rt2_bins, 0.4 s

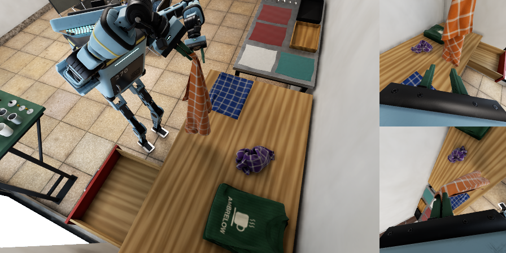R 618 -14 1404, 50 41 -77, -31 -74 -60, 2. L 484 212 1150, 65 -57 -49, -71 -69 -14, 37. Base. Camera 978 -432 1852, -35 37 -86, 78 62 -5

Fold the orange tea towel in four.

0 128 128 128 128 128 128 255 128 128 128 128 128 128 169 128 128 128
